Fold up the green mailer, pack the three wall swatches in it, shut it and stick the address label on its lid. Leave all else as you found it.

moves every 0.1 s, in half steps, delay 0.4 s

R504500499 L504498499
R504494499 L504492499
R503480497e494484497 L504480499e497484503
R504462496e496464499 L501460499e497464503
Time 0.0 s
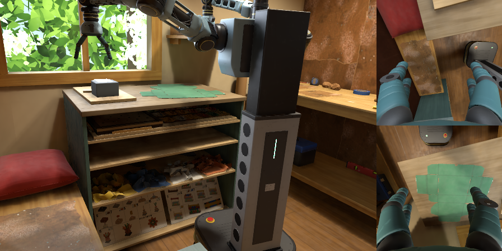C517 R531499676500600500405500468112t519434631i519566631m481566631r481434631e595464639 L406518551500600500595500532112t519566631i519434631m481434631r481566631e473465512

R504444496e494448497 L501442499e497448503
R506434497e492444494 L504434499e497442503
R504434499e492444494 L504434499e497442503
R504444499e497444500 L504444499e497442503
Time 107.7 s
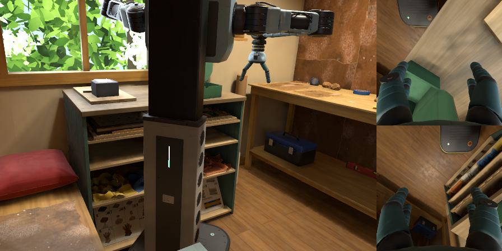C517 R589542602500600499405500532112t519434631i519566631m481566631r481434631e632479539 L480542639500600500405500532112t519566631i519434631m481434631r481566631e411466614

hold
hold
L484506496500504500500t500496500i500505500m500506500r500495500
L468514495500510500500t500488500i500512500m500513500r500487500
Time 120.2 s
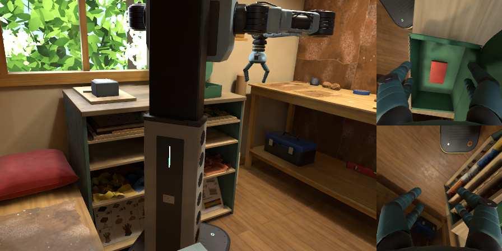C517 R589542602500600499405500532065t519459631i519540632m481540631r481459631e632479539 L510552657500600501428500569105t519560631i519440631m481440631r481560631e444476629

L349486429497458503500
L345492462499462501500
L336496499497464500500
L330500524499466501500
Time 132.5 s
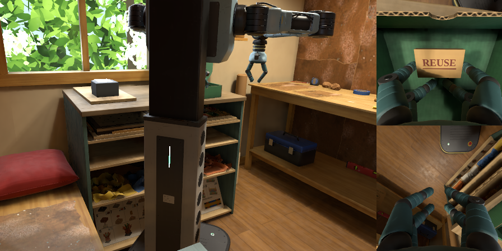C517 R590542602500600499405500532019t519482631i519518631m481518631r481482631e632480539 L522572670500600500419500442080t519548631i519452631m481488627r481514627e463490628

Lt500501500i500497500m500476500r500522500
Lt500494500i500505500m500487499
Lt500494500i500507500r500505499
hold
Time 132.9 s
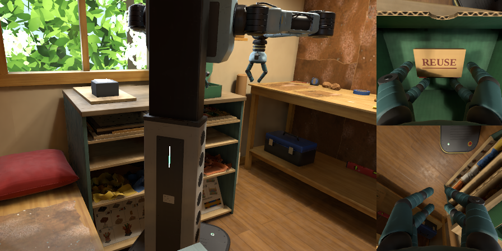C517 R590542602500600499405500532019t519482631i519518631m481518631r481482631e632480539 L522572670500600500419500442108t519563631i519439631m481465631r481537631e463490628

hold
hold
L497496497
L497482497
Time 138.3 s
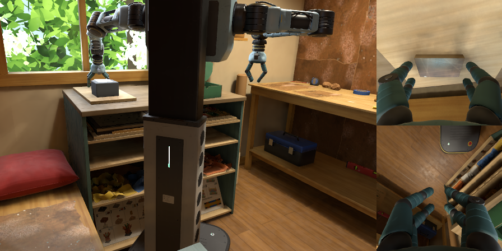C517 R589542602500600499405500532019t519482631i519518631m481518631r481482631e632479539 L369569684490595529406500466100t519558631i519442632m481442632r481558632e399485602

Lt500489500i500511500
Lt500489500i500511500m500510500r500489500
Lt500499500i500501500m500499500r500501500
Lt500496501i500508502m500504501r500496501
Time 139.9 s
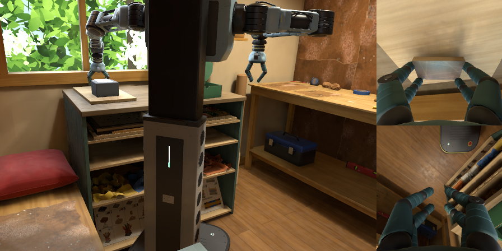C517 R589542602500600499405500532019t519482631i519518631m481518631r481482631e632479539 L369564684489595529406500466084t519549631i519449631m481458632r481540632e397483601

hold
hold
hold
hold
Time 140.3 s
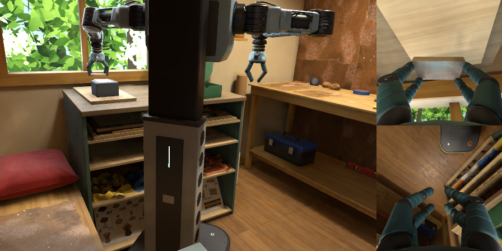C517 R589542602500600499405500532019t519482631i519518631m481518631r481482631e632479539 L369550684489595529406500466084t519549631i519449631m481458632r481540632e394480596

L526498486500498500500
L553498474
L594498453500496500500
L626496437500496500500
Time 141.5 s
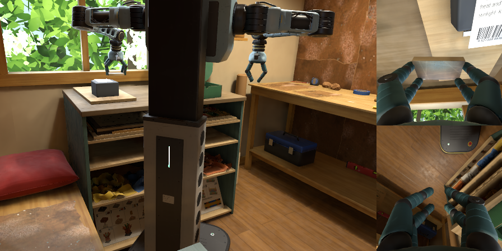C517 R589542602500600499405500532019t519482631i519518631m481518631r481482631e632479539 L402547669487595529408499461084t519549631i519449631m481458632r481540632e388480582

L662500422499494499500
L662500422499494499500
L660500421499494499500e556488605
L660500424499494499500e574484618
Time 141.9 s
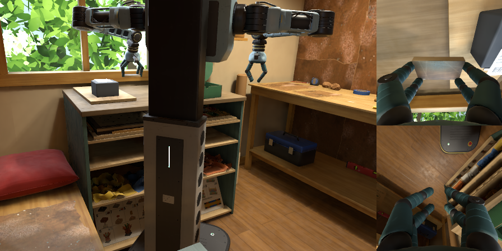C517 R590542602500600499405500532019t519482631i519518631m481518631r481482631e632479539 L427547658486595529409499458084t519549631i519449631m481458632r481540632e388481582

L659500442499494499500e598482625
L656502467499494499500e619484627
L653504507499492499500e633488619
L651504542499490499500e648494604
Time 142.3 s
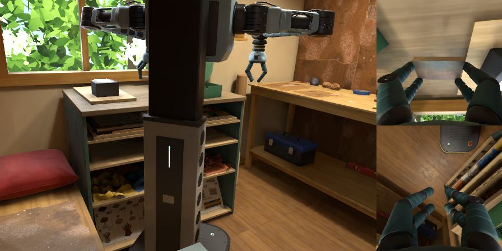C517 R590542602500600499405500532019t519482631i519518631m481518631r481482631e632479539 L453547646485595528411500455084t519549631i519449631m481458632r481540632e393480594

L649506566499490499500e652500586
L649506578499490499500e658506569
L649506580500490497500e658510552
L648506582500490497500
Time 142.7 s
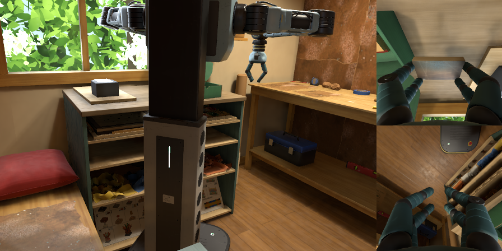C517 R590542602500600499405500532019t519482631i519518631m481518631r481482631e632479539 L477548643484595528413499451084t519549631i519449631m481458632r481540632e410477614

L645510579501490499500
L634520573501490499500
L601548555
L566576536503496497500
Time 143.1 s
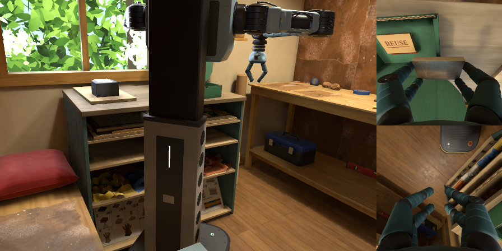C517 R590542602500600499405500532019t519482631i519518631m481518631r481482631e632479539 L501549655482595526416499446084t519549631i519449631m481458632r481540632e434477627

L531590517
L511586506
L501564501e520530492
L500544500t500490501i500516501m500507500r500494500
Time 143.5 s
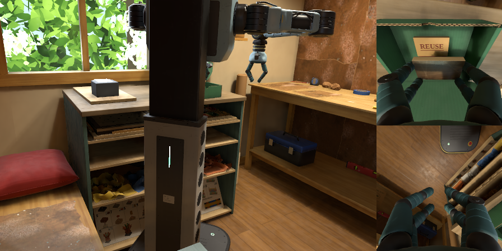C517 R590542602500600499405500532019t519482631i519518631m481518631r481482631e632479539 L520554666480595524419498441084t519549631i519449631m481458632r481540632e459481629

Lt500497500i500505500m500502500r500498500
Lt500501500i500499500m500499500r500501500
Lt500503500i500497500m500496500r500504500
L497502497t500505500i500495500m500494500r500506500
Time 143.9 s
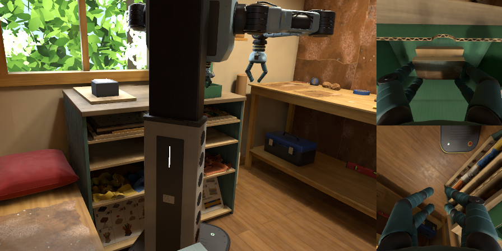C517 R590542602500600499405500532019t519482631i519518631m481518631r481482631e632479539 L523566668481595525419499441084t519549631i519449631m481458632r481540632e466489627

Lt500512500i500488500m500482499r500521499
Lt500508500i500492500m500479498r500523498
Lt500504500i500498500m500480497r500521497
L499496499i500503500m500493499r500506499
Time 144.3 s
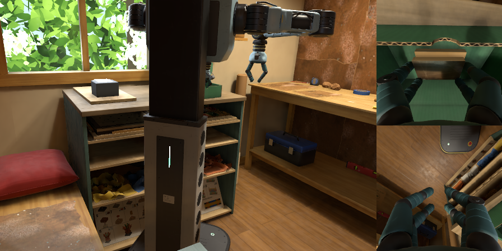C517 R590542602500600499405500532019t519482631i519518631m481518631r481482631e632479539 L523568668481595525419500441090t519552631i519446631m481457632r481541632e467490627

L499484499m500501500r500498500
L499468499m500505501
L497438497
L496412499
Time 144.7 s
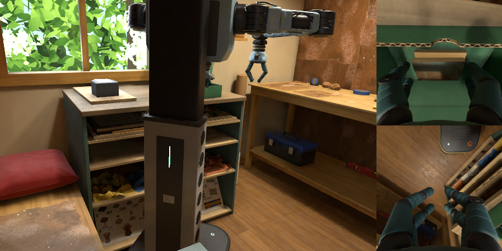C517 R590542602500600499405500532019t519482631i519518631m481518631r481482631e632479539 L523569668481595525419500441106t519560631i519438631m481436630r481564631e467490627

L496408499r500499500
L493418496499502499500t500494500i500505500m500506500r500494500
L476428484494512500500t500488500i500511500m500512500r500488500e462458507
L456436470490526499500t500488500i500511500m500512500r500488500
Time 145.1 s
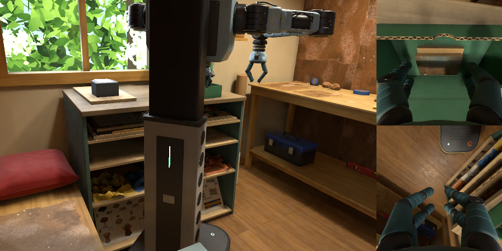C517 R590542602500600499405500532019t519482631i519518631m481518631r481482631e632479539 L524563668481595525419500441103t519560631i519441631m481440631r481560631e466488628

L431446453484542498500t500489500i500511500m500512500r500488500
L411460438480556497500t500488500i500511500m500512500r500488500
R496498499 L399468431477564497500t500488500i500511500m500512500r500488500
L396474428476566498500t500489500i500511500m500512500r500488500
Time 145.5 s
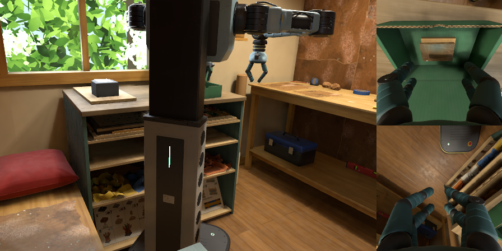C517 R590542602500600499405500532019t519482631i519518631m481518631r481482631e632479539 L522550667483595525417500444089t519552631i519447631m481447631r481553631e461482629

L396476428476566498500t500488500i500511500m500512500r500488500
L397476427476566498500t500488500i500512500m500512500r500488500
L397476427476566498500t500488500i500512500m500512500r500488500
L400476427476566498500t500494500i500512500m500512500r500488500
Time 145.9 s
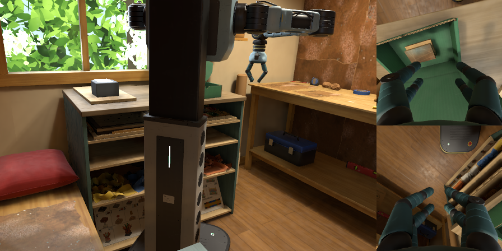C517 R590542602500600499405500532019t519482631i519518631m481518631r481482631e632479539 L509543658491598519404497471062t519538631i519459631m481461631r481539631e443477629

L414480438479556498500t500494500i500506500m500506500r500495500
L433486451482544498500i500506500m500505500r500495500
L459492470489528500500t500496499i500504499m500504499r500496499
Lt500494498i500510497m500510497r500490497
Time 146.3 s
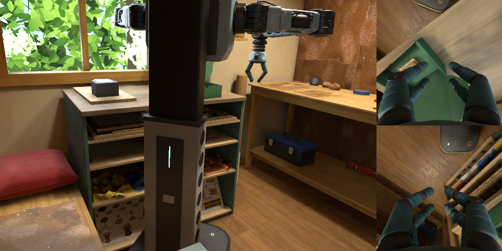C517 R590542602500600499405500532019t519482631i519518631m481518631r481482631e632479539 L493539646498600509400497507035t519524631i519472632m481474631r481526631e423476623

Lt500499500i500502500m500501500r500499500
Lt500501501
hold
hold
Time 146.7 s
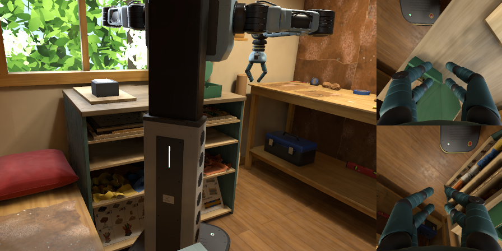C517 R589542602500600499405500532019t519482631i519518631m481518631r481482631e632479539 L483537639500600501405500530023t519519631i519479631m481481631r481519631e411476615

Lt500501500
hold
L496500499
hold
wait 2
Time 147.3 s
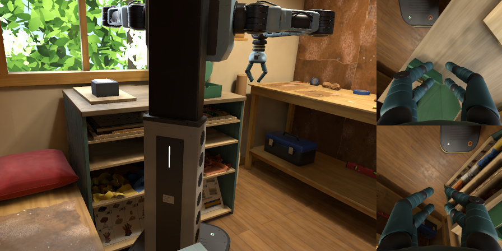C517 R590542602500600499405500532019t519482631i519518631m481518631r481482631e632479539 L483537639500600500405500532022t519519631i519481631m481481631r481519631e410476615

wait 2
B501496505
B503490514
B505482525
B508475535
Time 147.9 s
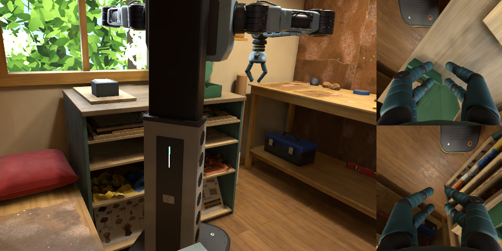C517 R590542602500600499405500532019t519482631i519518631m481518631r481482631e632479539 L482537639500600500405500532022t519519631i519481631m481481631r481519631e410476614

B510468544
B512462553
B514457561
B517452568
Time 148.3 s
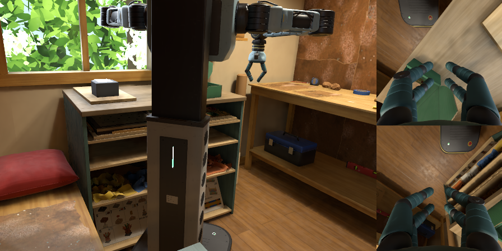C517 R590542605500600499404500528019t519482631i519518631m481518631r481482631e635479544 L481537638500600500404500528022t519519631i519481631m481481631r481519631e411476611

B518448574
B519445578
B520443582
B521442584
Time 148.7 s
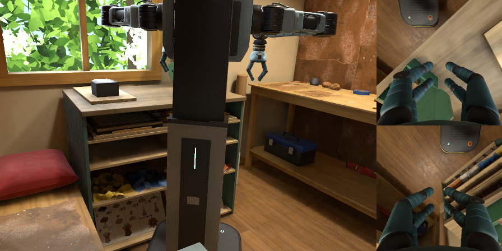C517 R594542617500600499401500514019t519482631i519518631m481518631r481482631e647479563 L481537634500600500401500514022t519519631i519481631m481481631r481519631e415476596

B522441584
B521442583
B520443581
B519446578
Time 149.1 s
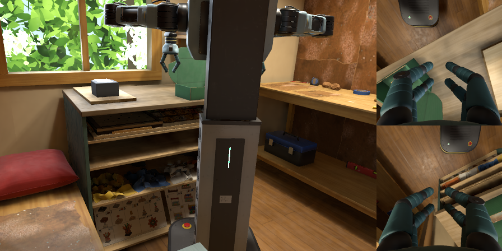C517 R595542636500600499400500492019t519482631i519518631m481518631r481482631e659479595 L482537627500600500400500491022t519519631i519481631m481481631r481519631e425476576

B518449573
B517453568
B514457561
B512463552
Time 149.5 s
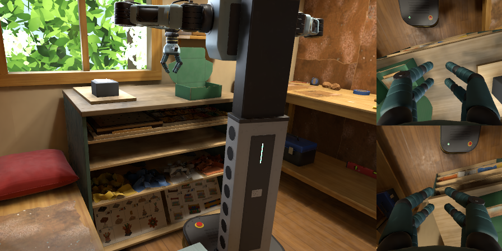C517 R592542657500600499405500468019t519482631i519518631m481518631r481482631e663479632 L484537621499600500405500468022t519519631i519481631m481481631r481519631e441476558

B510469543
B508476534
B505483524
B502491513
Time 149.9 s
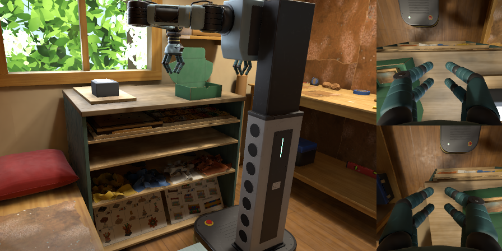C517 R585542673500600499414500450019t519482631i519518631m481518631r481482631e660479663 L486537616499600500414499450022t519519631i519481631m481481631r481519631e457476546

hold
hold
hold
hold
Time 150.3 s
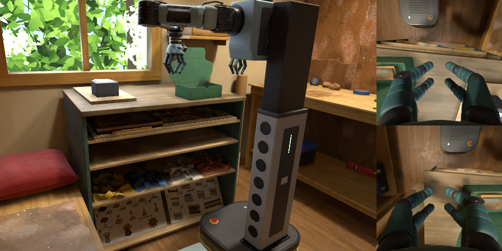C517 R580542681500600499419500441019t519482631i519518631m481518631r481482631e656479678 L488537614499600500419499441022t519519631i519481631m481481631r481519631e466476541

hold
hold
hold
hold
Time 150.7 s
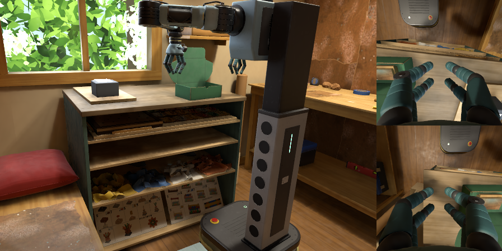C517 R580542680501600500420500440019t519482631i519518631m481518631r481482631e656479679 L488537613499600500420500440022t519519631i519481631m481481631r481519631e467476540

hold
R501508499e499510501 L501508499e500508503
R501522499e499522501 L501522499e500522503
R501534499e499536501 L501534499e500536503
R501534499e499536501 L501534499e500536506
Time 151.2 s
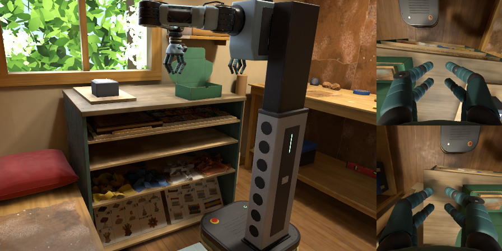C517 R580542681501600499420500440019t519482631i519518631m481518631r481482631e656479679 L488537614499600500420500440022t519519631i519481631m481481631r481519631e467476540

Le500526503
R501510499
hold
hold
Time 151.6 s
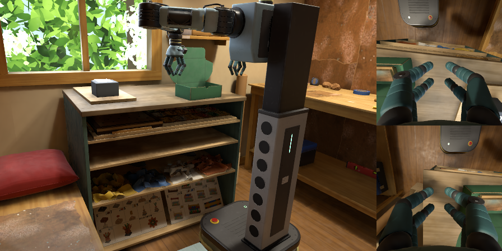C517 R580545681500600499420500440019t519482631i519518631m481518631r481482631e656481679 L488540614500600500420500440022t519519631i519481631m481481631r481519631e467479540

hold
hold
R491494508501486507500 L499494510497492489500t500499500i500501500m500501500r500499500
R481486518501470516500 L496486524496482476500
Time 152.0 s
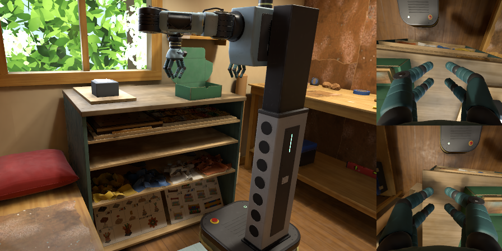C517 R580547681501600499420500440019t519482631i519518631m481518631r481482631e656484679 L488542614499600500420500440022t519519631i519481631m481481631r481519631e467482540

R467474535504448527500 L491474545493468456500
R454466548505430537500 L490464561492458441500
R447460558507418544500 L488458571489450429500
R443458562507414547500 L487456575488446425500
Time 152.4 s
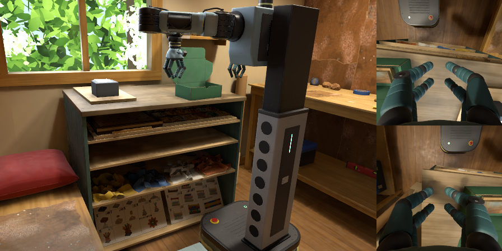C517 R579547681499600500422499438019t519482631i519518631m481518631r481482631e656484679 L488542614502600499421501439022t519519631i519481631m481482631r481519631e467482541

R441458563508412548500 L487456575489446424500
R441458563508412548500 L487458575489446424500
R441458563508412548500e470506512 L487458575489444424500
R441458563508412548500e455510517 L487458575489444424500
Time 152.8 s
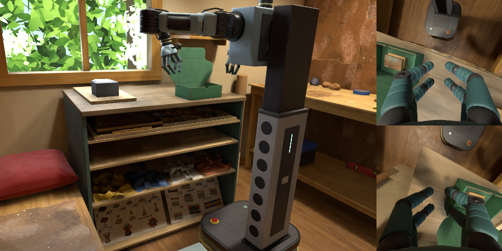C517 R571542689480598497451488414019t519482631i519518631m481518631r481482631e658484678 L487537624534594498440520422020t519518631i519482631m481482631r481518631e467483547

R439458563508412548500e436510521 L488458573488444425500
R440460562508414548500 L489460572488444425500
R447466555508424542500 L491460573489444424500e519562537
R459472541505440534500 L492462572488444422500e522576528
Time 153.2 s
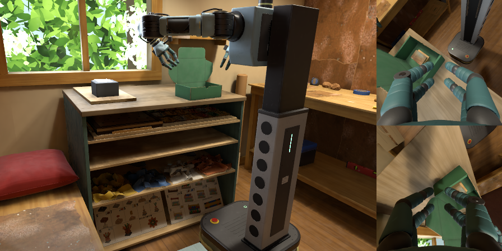C517 R561535699460590485501484401019t519482631i519518631m481518631r481482631e656485679 L486530636569572508478531408020t519518631i519482631m481482631r481518631e468486556

R474482522505462523500 L492462569488444422500e524586516
R489490508 L492462566488446425500e525584506
L494466557489452435500e524576499
L495472544492462449500e521560496
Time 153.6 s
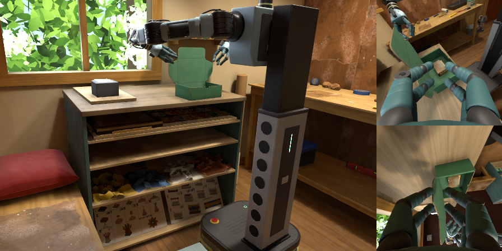C517 R552529708450580467547493412019t519482631i519518631m481518631r481482631e645487682 L484522649587540528519526405020t519518631i519482631m481482631r481518631e470493564

L498482527495476466500e514538497
hold
hold
hold
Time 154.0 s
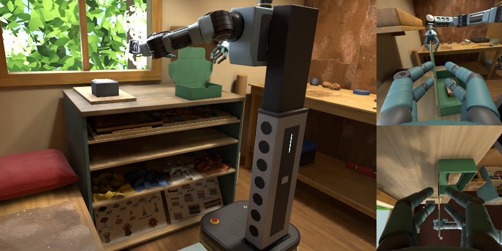C517 R549528710448577462558498419019t519482631i519518631m481518631r481482631e638488683 L483516660585508551551506414020t519518631i519482631m481482631r481518631e474505565

hold
hold
hold
hold
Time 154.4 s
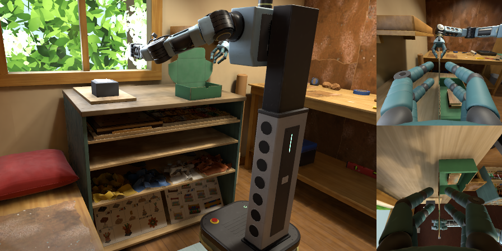C517 R549528711448577462558499419019t519482631i519518631m481518631r481482631e638488683 L482514663582500558558498418020t519518631i519482631m481482631r481518631e475510564

R500498497 L503500497
hold
R500498494
L503498497
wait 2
R493512493t500501500i500499500m500498500r500501500 L514498506t500499500i500502500m500501500r500499500
R485526487499500499500t500504499i500493498m500493498r500506498 L528498514t500495498i500507498m500506498r500494498e513514513
R476540479t500501500i500499500m500499500r500501500 L544498524t500499500i500501500m500501500r500499500e518522519
